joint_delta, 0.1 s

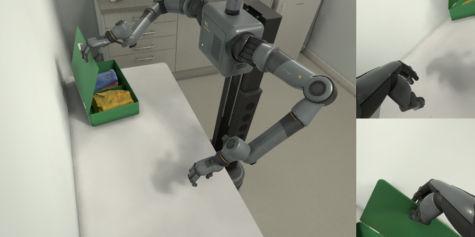R joints 33 75 -48 115 10 -41 77, 655 -248 347, 47 4 -88, 88 6 47, 20, tips 17 28 124, 25 65 124, 6 65 124, -14 65 121. L joints -56 86 1 111 -32 1 104, 351 438 135, 5 -1 -100, -98 17 -5, 46, tips 16 -16 123, 26 -78 125, 6 -78 124, -15 -78 121. Torso joints 748. Base. Camera 724 977 1106, -30 -65 -70, -93 38 5

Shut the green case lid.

R452519512528434507549499t500500500i500500500m500500500r500500500 L501500499500500500500501t500500500i500500500m500500500r500501500
